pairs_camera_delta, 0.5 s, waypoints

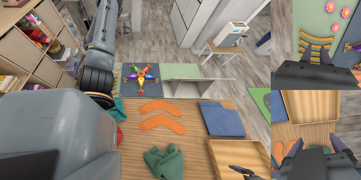R 478 422 414, 14 43 89, 5 90 -44, 94. L -286 -164 827, 0 45 89, 100 0 0, 30. Base. Head 86 63. Camera 782, 0 -45 -89

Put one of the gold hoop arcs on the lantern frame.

R: position x=+0 y=+0 z=+0 | L: position x=+1 y=+8 z=+19 rotation rx=+0.0 ry=-16.6 rz=-32.6
